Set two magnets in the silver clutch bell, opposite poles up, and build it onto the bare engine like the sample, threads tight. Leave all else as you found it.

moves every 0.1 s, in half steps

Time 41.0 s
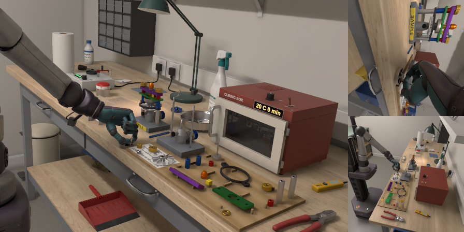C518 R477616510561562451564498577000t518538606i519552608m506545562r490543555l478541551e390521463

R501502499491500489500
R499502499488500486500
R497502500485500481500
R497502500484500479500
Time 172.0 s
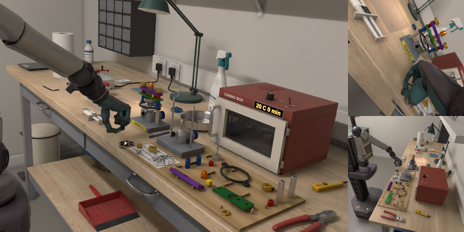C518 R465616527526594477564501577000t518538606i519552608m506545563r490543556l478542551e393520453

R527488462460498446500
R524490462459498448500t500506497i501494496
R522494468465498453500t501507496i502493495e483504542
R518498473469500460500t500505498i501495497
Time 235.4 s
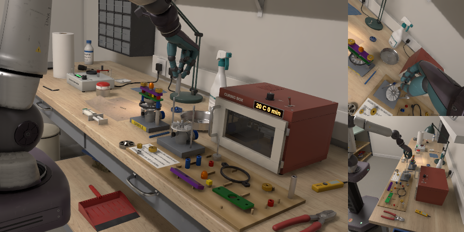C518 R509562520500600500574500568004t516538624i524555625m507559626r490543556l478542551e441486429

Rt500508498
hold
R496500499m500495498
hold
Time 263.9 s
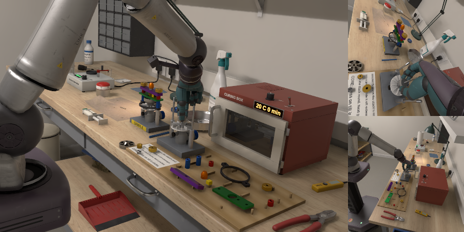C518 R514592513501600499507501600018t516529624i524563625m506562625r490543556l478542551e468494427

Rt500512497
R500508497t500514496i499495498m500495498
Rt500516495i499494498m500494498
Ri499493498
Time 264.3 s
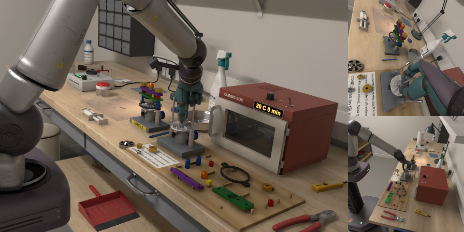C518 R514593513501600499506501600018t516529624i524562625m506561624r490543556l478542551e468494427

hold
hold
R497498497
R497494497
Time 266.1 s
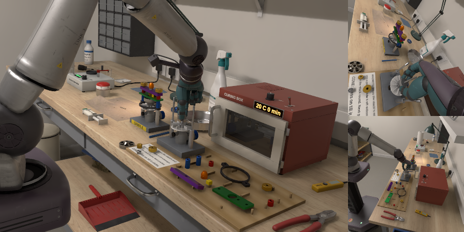C518 R514591513499600500507500600018t515529624i523563625m506562625r490543556l478542551e468494426

hold
hold
hold
hold
R500502500
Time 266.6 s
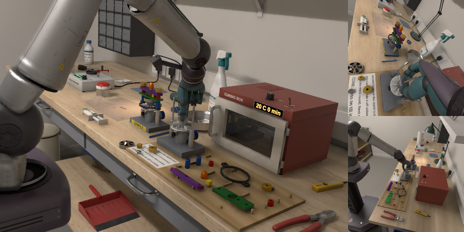C518 R514592513497600501507499600018t515529624i523563625m506562625r490543556l478542551e470495425

R500506500
R500510500
R499510499
hold
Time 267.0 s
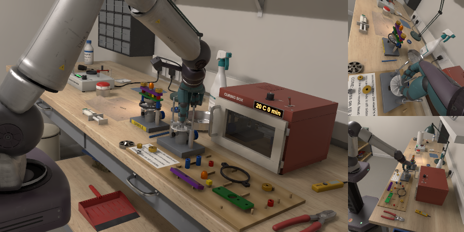C518 R514593513497600501507499600018t515529624i523563625m506562625r490543556l478542551e470495426

hold
hold
hold
R499500499
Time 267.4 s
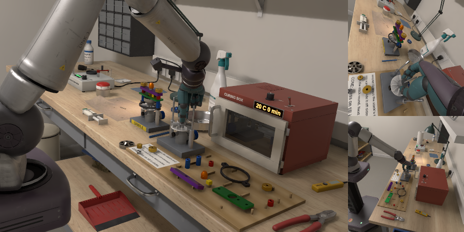C518 R514593513497600501507499600018t515529624i523563625m506562625r490543556l478542551e471495426

R499500499500504500500
R499500499500526500500
R497498497500554500500
R498500496500574500500t500511497
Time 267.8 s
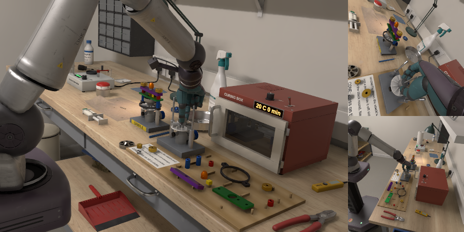C518 R514594513497600502523499597019t514529624i523563625m507562625r490543556l478542551e468494427

R498498496500580500500t501508498i500496499m500496499
R498498496501560499500t501502500i500499500m500498500
Rt501499500i500501500m500501500
Rt501497500i499503500m500503500
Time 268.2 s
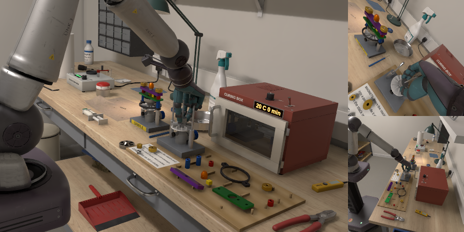C518 R514594513498600503551499586022t514528624i524564625m507564626r490543556l478542551e457491432

R500498497500506500500t501495500i499505500m500504499
Rt501493500i500508500m500509499r500500503l500500503
Rt501496500m500507500r500499504l500499503
Ri501503500r500498507l501498506
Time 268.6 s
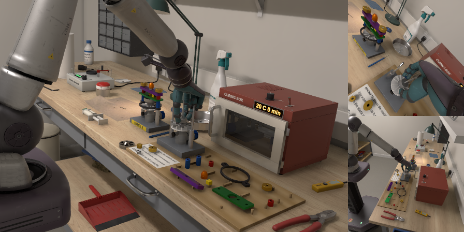C518 R514594513497600503553499585035t515522624i523572625m507572625r490542559l478541554e456490433

R500496497r500499504l501499503
R500478497r500501503l500500503
R500454497r500500502l500500502
R500424497r500500502
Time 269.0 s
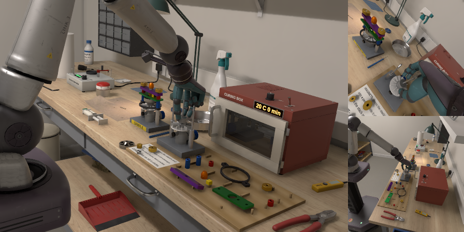C518 R514590513497600503553499585036t515522624i524572625m507573625r490541564l478540558e455490432

R499404499
R497410497r500499501l501500501
R500426497
R500454497r500499501l501499501
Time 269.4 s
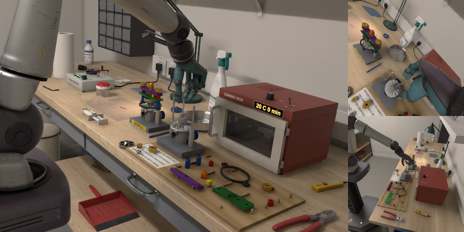C518 R514576513498600503553499585036t515522624i524572625m507573625r490540565l479540559e449487429

hold
hold
hold
hold
hold
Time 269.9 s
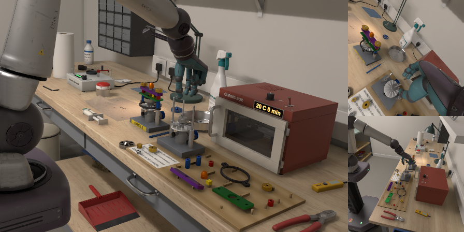C518 R514575513498600503553499585036t515522624i524572625m507573625r490540566l479539560e448487428

Rt500499501i500501500
Rt500493502i500509500m500503500r500500501
Rt499474501i500529497m500519500r500501514l500499506
Rt499458492i498545488m499539493r497525542l499506528
Rt499455483i497541485m498544488r496566544l494540544
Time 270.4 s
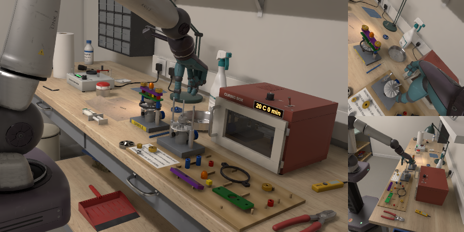C518 R514575513498600503553499585087t514496625i524602622m507594624r489543586l479537571e448487428

Rt498468483i497528485m497535485r495587519l489578522
Rt500484487m498520488r501564495l491574495
Rt501494494l496541482
Rr502508495l500516486
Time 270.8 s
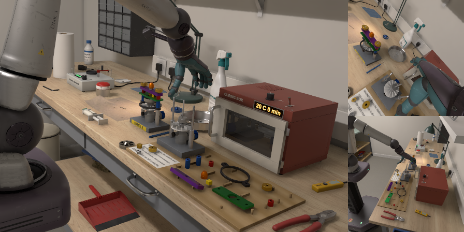C518 R514575513498600503553499585096t514464607i521629607m504629608r487628606l469619590e448487428

R499496499503498500500
R500492506510490501500
R502488516521482501500
R507482528534470502500
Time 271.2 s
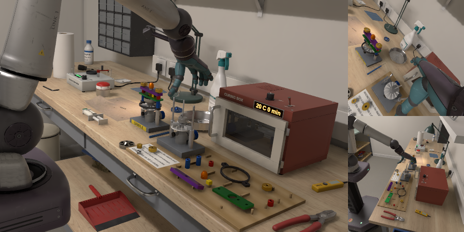C518 R514574514497600505550497586096t515463606i521629607m504630608r488631604l469625583e449487427

R508476538542462501500
R511472544551456501500
R511468546557454501500
R511468546557454501500
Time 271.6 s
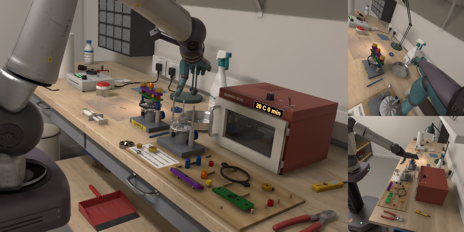C518 R515571522491595529529474592096t515463606i521629607m504630608r488631604l469625583e461490422

R513470545557454501500
R513478542551458501500
R511490538548462501500
R509506531540468502500
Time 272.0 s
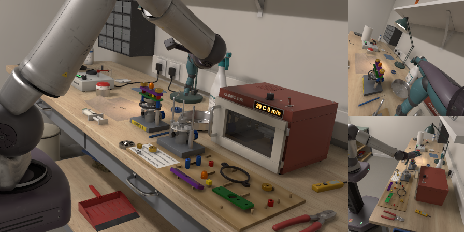C518 R516567530481584551507449586096t515463606i521629607m504630608r488631604l469625583e478499418

R506524525533474500500
R503544517521482501500
R502560510
R499570501
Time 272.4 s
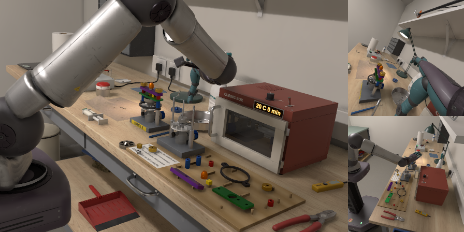C518 R517572534474576560498437578096t515463606i521629607m504630608r488631604l469625583e491510418

R499572499e534538507
R497564497
R499550499
R499530499
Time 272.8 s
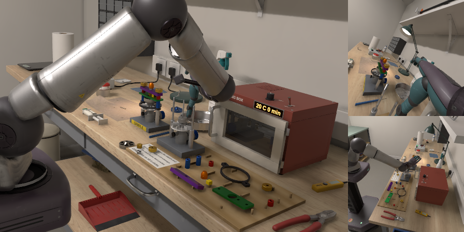C518 R517583534473575560497437578096t515463606i521629607m504630608r488631604l469625583e496515419

hold
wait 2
R499500499
hold
hold
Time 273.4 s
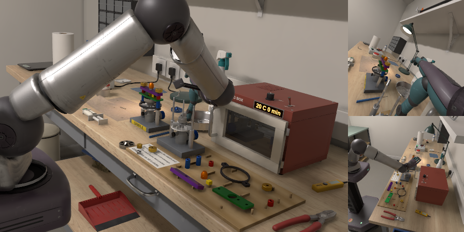C518 R517585534473575560498437578096t515463606i521629607m504630608r488631604l469625583e496516419

hold
R495496490503500500500
R495494482506502503500
R493490469516502504500
R493486461523502502500
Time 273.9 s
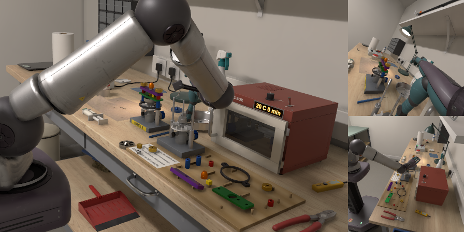C518 R517584532473572564499433575096t513464607i521629607m504630608r488631604l469625583e497516417

R489484456531502496500t501500500
R484484455532502489500
R475484460532504481500t504499499
R465488464527504474500t506498498
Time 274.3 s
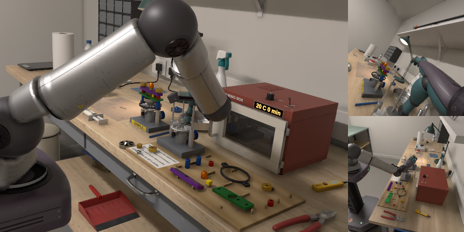C518 R515581526478562576494422562096t511464606i521629607m504630608r488631604l469625583e499520407

R458492474522504468500t507499499
R453496486513504466500t507499499
R450502500505502466500t507500500
R452506513495502468500
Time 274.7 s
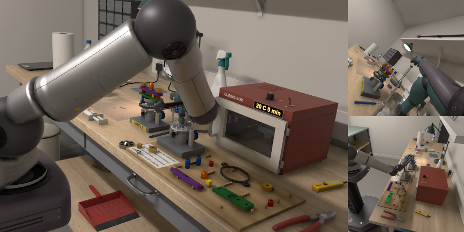C518 R509581523491559580481420557096t518462605i521629607m504630608r488631604l469625583e498520401

R461510524486502474500t503501501
R471510531480502481500t500501501
R484512534474502489500t499501501
R494514538469502498500t498501501
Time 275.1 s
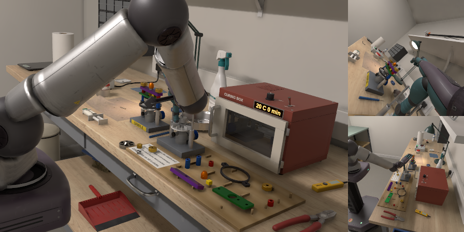C518 R505583528498569573474429566096t519463605i521629607m504630608r488631604l469625583e495515405

R508514538468504508500t497501501
R520510538468504517500
R531508532472504524500t496501501
R539504523478502529500t494501501
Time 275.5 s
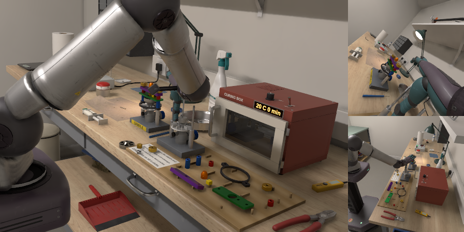C518 R506585533493579561480439576096t521463606i521629607m504630608r488631604l469625583e492511414

R544502511485502533500t492501501
R547498500493500534500t490500499
R542494487502500532500t490498497
R538492478512500528500t492496495
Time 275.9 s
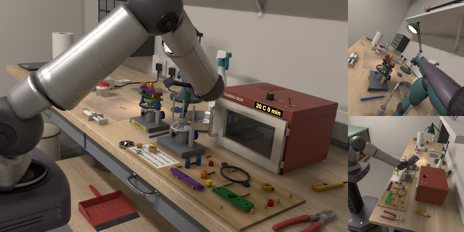C518 R513585535478578558494440579096t514470611i521629607m504630608r488631604l469625583e493513419

R530488465519502521500t494493494
R523486458526502513500t497491493e526530458
R508484453530502503500t501492493
R494482456534502493500t502495496
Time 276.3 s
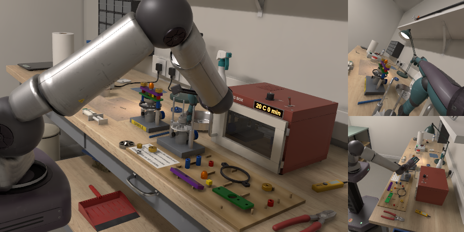C518 R516583529474568568499429571096t509463605i521629607m504630608r488631604l469625583e497517414

R482484458532502483500t503497497
R472486463530502476500
R462490470525502471500t504497497
R456494480517502467500t506497497
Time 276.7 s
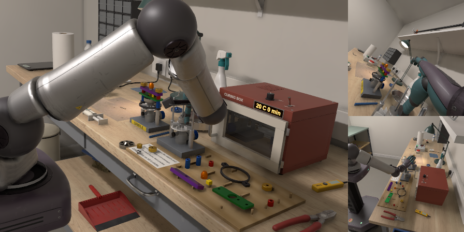C518 R513581524483559579489420559096t511463605i521629607m504630608r488631604l469625583e499520404

R453498494509504464500
R452504507499504466500t506498497
R460508520489504471500t504498498
R467512529484502476500
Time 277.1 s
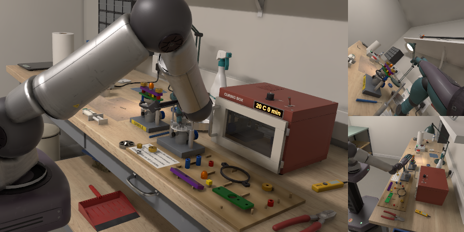C518 R506581525495562578476423560096t517462605i521629607m504630608r488631604l469625583e497517402

R478514535475502485500
R488514539472502495500t499499498
R504512539468502505500t498499498
R515512539468502514500t497499498
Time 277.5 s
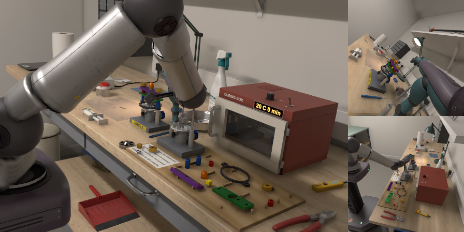C518 R505584531497574567475434571096t519462605i521629607m504630608r488631604l469625583e493512409

R527508533471502522500t496499498
R536506526475504526500t495499498
R543504516483502530500t493499498
R548500504488502533500t491499498
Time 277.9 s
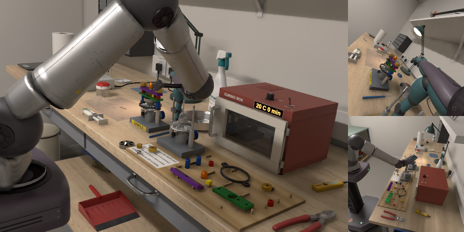C518 R508586535486580558487441579096t520465607i521629607m504630608r488631604l469625583e491511418

R549496491500500533500
R546492480508500529500t493495494
R536490468516500524500t495492493
R530488462520500516500t496490491
